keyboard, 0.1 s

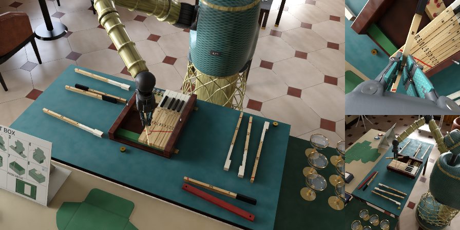R -101 1104 996, -2 100 -4, 98 3 19, 12. Base. Camera 2050, 2 73 68, 100 -2 0

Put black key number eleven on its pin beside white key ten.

> d1 f1 w17 e6 x12
